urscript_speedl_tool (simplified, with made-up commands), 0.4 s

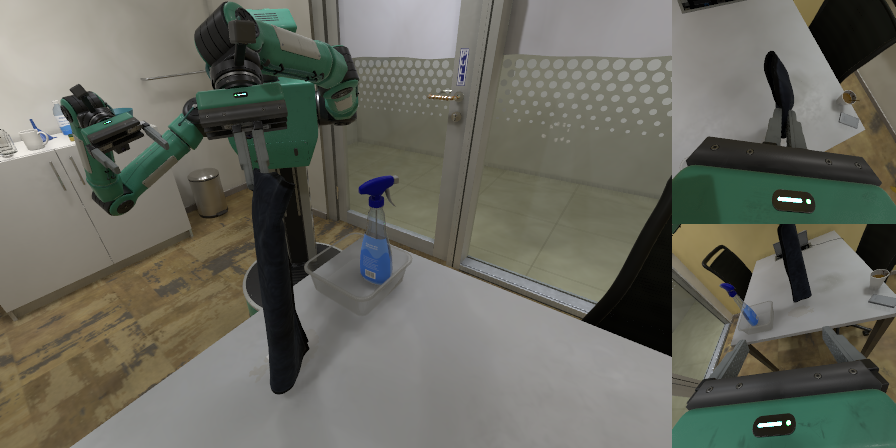R -461 219 719, 75 43 -49, -60 16 -78, 110. L -114 162 402, 19 76 -62, -96 1 -28, 8. Camera 1322, -3 51 86, 100 6 0

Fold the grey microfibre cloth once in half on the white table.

right: speedl(in_tool([0.000, 0.000, 0.000, 0.00, 0.00, 0.00]), a=5)
right: rq_move(0)
left: speedl(in_tool([0.000, 0.000, 0.000, 0.00, 0.00, 0.00]), a=5)
left: rq_move(237)
